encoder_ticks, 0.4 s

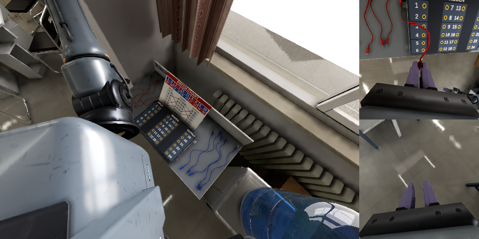R joints -2 3 -116 73 -35 -48 145, -278 33 820, -51 5 -86, -2 100 7, 24. L joints 9 120 -119 125 18 7 -87, -54 504 1063, 8 -17 -98, 30 -93 19, 10. Torso joints 638. Base. Head 74 69. Camera 175 54 1745, 10 35 -93, 96 -27 0
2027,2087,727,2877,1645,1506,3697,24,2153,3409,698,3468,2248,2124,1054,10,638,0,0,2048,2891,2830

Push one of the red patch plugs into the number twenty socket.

2027,2087,727,2877,1645,1506,3697,24,2237,3212,617,3364,2467,2072,910,0,638,0,0,2048,2891,2830
